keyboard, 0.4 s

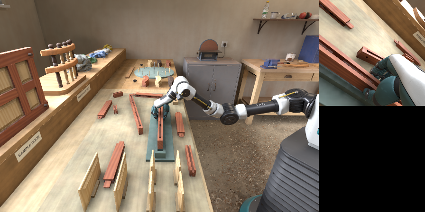R 11 508 880, -1 100 2, -100 -1 -2, 19, tips 16 31 124, 21 65 125, 4 65 125, -12 65 122, -27 65 109. Base. Camera 598, 0 44 90, 100 -1 0

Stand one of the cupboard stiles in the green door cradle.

> d1 f10 s1 i2 q1 x15
